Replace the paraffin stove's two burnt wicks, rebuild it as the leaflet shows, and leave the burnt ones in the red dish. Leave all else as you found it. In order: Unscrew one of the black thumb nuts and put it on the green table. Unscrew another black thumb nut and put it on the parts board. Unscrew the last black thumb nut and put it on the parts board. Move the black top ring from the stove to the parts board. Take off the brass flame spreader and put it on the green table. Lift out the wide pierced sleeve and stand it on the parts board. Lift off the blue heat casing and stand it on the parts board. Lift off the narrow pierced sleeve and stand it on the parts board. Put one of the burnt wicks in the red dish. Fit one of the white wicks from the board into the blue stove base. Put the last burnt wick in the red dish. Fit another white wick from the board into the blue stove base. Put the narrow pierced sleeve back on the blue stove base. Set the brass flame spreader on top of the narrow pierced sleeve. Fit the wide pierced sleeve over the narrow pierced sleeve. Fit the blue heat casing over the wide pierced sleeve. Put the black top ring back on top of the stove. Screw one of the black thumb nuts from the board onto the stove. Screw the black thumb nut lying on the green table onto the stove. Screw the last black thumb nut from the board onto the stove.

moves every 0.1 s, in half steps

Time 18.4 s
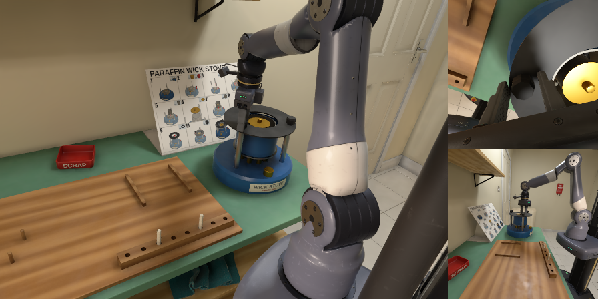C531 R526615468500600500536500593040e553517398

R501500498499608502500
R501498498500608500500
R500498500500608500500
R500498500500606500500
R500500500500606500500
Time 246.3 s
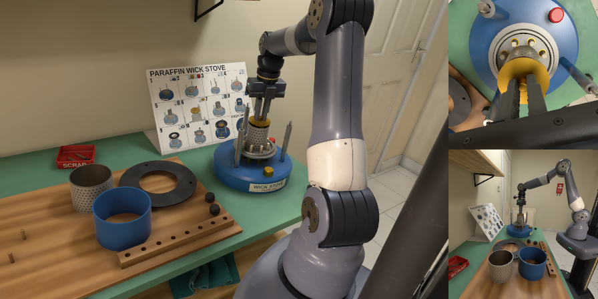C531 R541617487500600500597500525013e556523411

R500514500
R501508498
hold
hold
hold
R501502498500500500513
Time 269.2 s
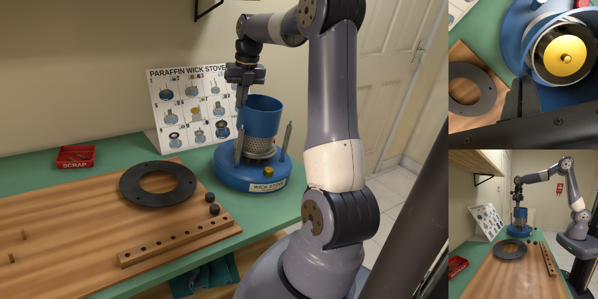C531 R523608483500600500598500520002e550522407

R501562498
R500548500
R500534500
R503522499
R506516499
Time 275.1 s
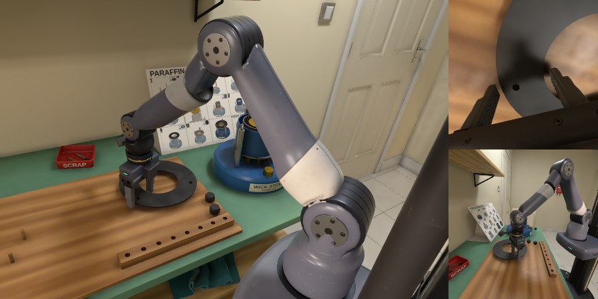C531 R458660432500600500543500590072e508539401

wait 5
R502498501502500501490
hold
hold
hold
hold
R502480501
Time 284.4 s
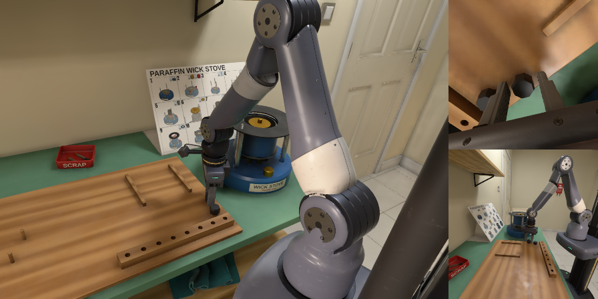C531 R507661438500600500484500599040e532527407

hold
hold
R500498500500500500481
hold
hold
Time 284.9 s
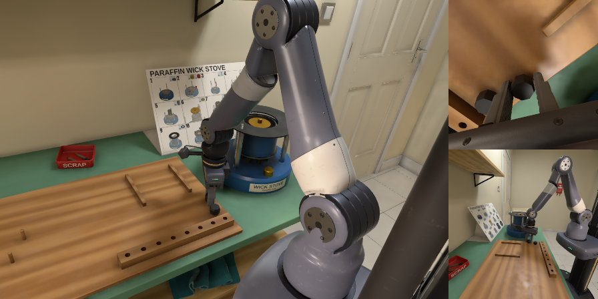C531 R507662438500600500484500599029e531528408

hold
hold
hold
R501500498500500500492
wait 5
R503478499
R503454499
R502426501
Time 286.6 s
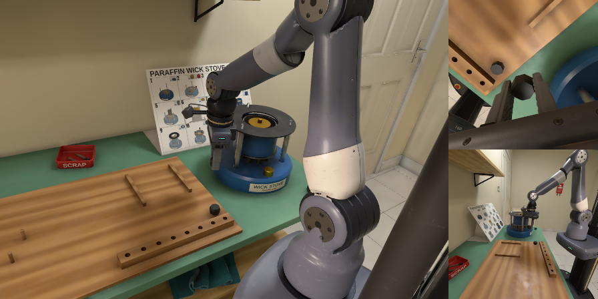C531 R508629441500600500484500599028e547516390

R517404547
R519414558
R524428573
R529444586
R531466595
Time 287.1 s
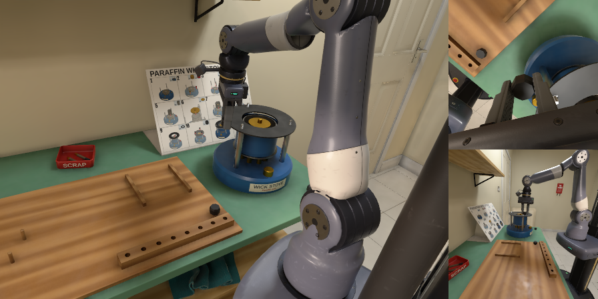C531 R514608459500600500484500599028e551515391

R532480600
R532492600
R534496601
R534500604
R534502601
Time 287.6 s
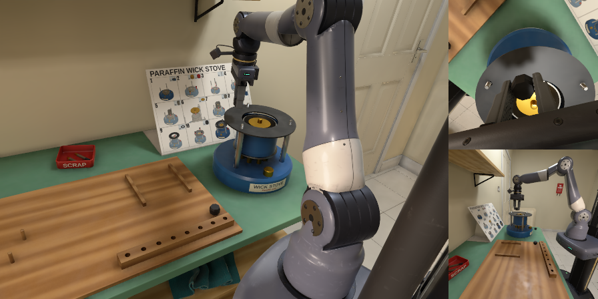C531 R523605487500600499484501599028e550524411

R533504599
R530504589
R524506569
R515508546
R506504520
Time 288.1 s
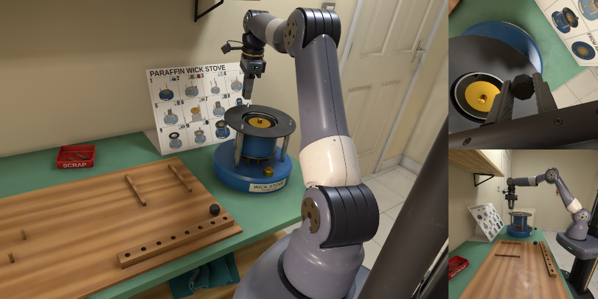C531 R530607509500600500485500599028e550536428

R502500504
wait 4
R499498497
hold
R499498497
hold
hold
hold
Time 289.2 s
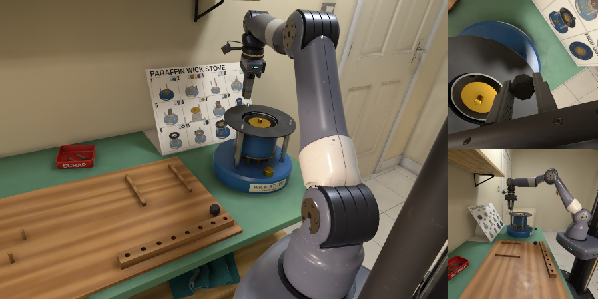C531 R530607510500600500485500599028e550537428

R504502498
R507506497
R508508498
R508506498
R508506498
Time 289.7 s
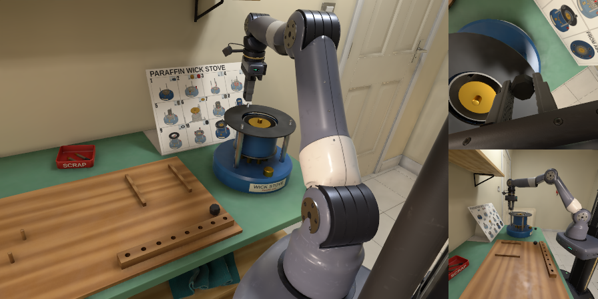C531 R531609510500600500484500599028e550536428

R508506498
R507508497
R504508498
R501508498
R501510498
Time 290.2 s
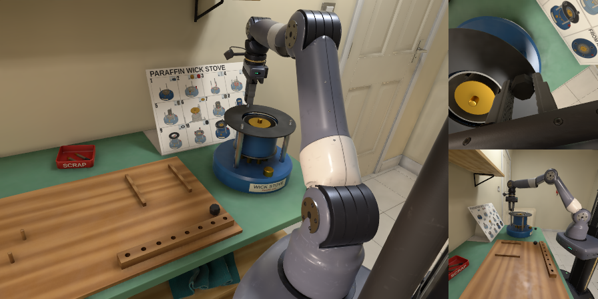C531 R532612510500600500485500599028e551537428

R501510498
R501510498
R501510498
R499508497
hold
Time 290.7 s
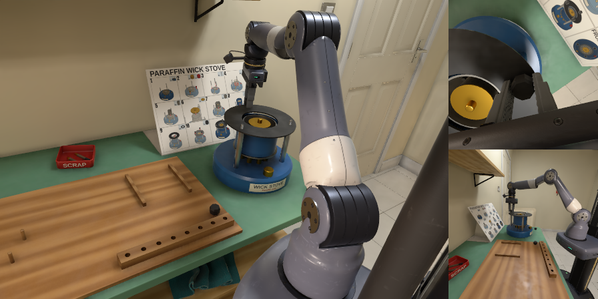C531 R532614509500600500485500599028e551537429

R501502498
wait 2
R501500498500544500500
R501500498500586500500
R499500497500600500500
R501500496500600500500
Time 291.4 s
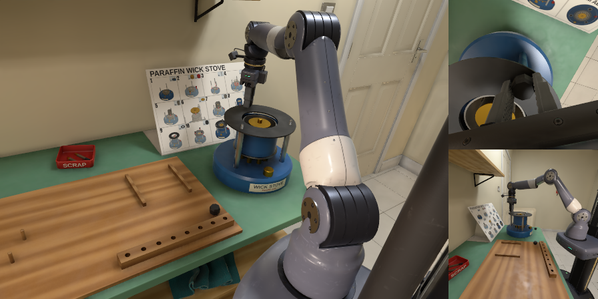C531 R532615509500600500544500590028e551537429

R501500496499602502500
R501500496499600502500
R501500496500600500500
R499500497499600502500
R499500497499602502500
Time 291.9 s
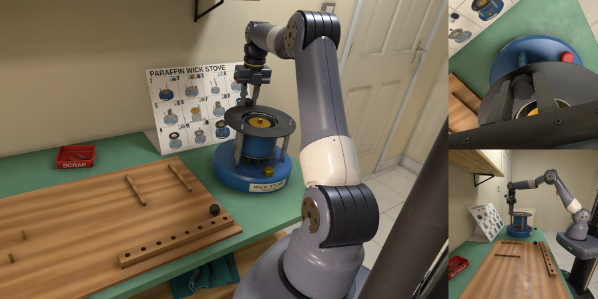C531 R532615509501600500599499515028e551537429

R499500497500602500500
R499500497499600502500
R498500496499600502500
R498500496500602500500
R499500497502602501500
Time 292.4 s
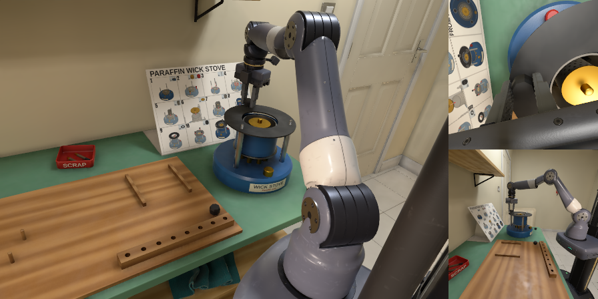C531 R532615509501600500569499427028e550537429

R499500497501600503500
R498500499499600502500
R498500499500600500500
R498500499502600501500
R498500499500600500500
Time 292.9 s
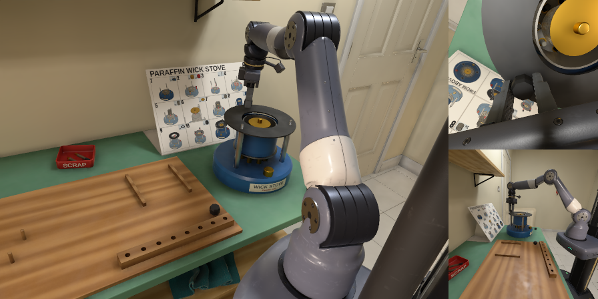C531 R532615509500600500480500402028e551537429

R498500499500602500500
R498500499502600501500
R498500499502596501500
R498500499500566500500
R498500499500534500512
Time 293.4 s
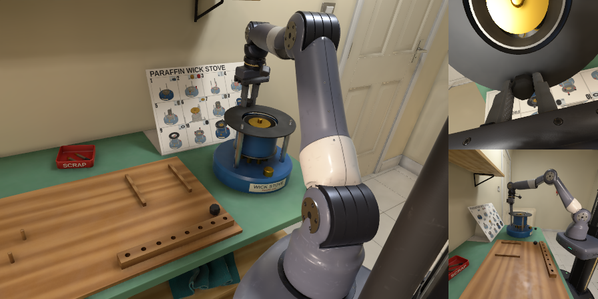C531 R532615509500600500417500445028e551537429

R498500499500514500500
hold
R501498498502500501500
hold
R503498499500500500500
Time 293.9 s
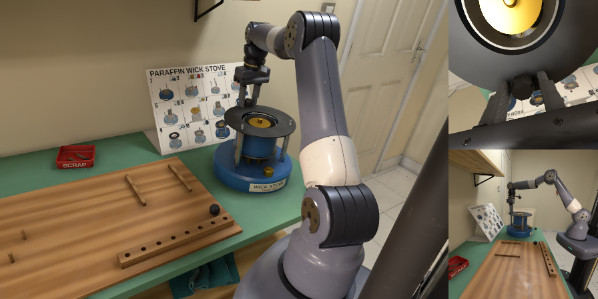C531 R532615509500600500414500448040e551537429

hold
hold
hold
R501496496500454500500
R501496496500408500500
R499498497502396501500
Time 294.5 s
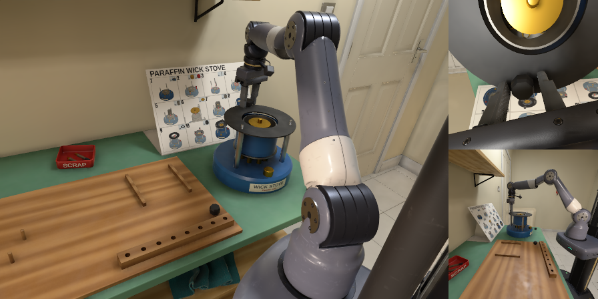C531 R532615509500600500437500422040e551537429

R501498498502394501500
R501498498500392500500
R501498498500394500500
R501500498500394500500
R501498498501392498500
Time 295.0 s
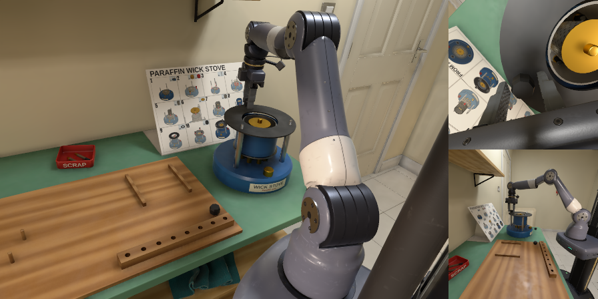C531 R532615509500600500533500406040e551537429

R501498498501392498500
R501498498500394500500
R501500498500394500500
R501500498500394500500
R499498497500394500500
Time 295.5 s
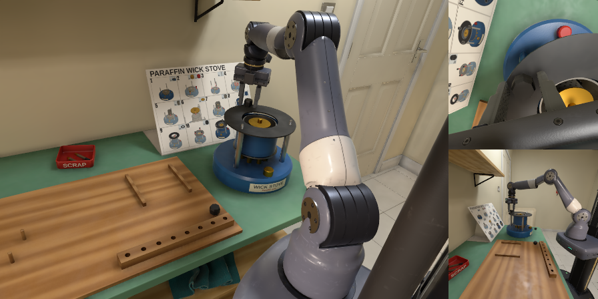C531 R532615509500600500598500479040e551537429

R501498498500394500500
R501498498500394500500
R501498498500392500500
R501498498500392500500
R501500498500394500500
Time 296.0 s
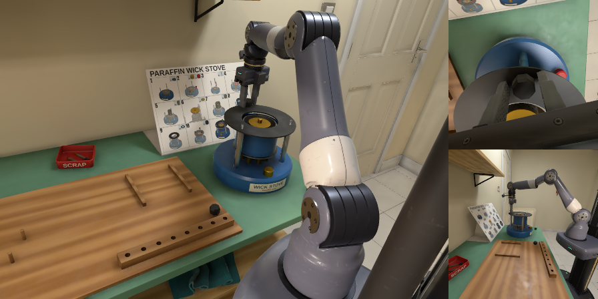C531 R532614509500600500569500573040e551537429

R501500498500392500500
R501498498502392501500
R501498498502394501500
R501498498501394498500
R498498499501392498500
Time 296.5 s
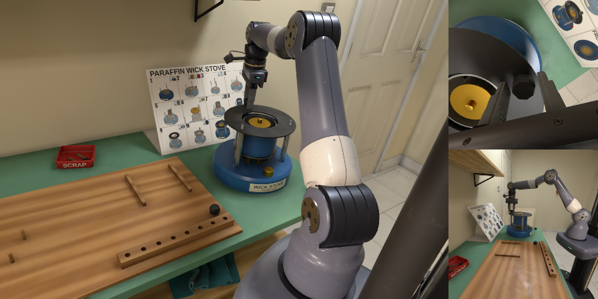C531 R532615509500600500473500596040e551537429

R498498499500392500500
R501500498500392500500
R501500498502396501500
R501498498502420501500
R501498498500448500500
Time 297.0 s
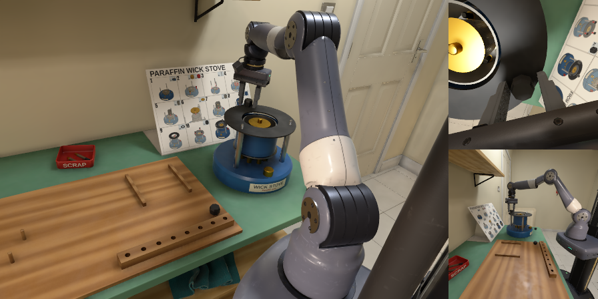C531 R532615509500600500406500535040e551537429

R501498498500474500500
hold
hold
R501498498500500500481
hold
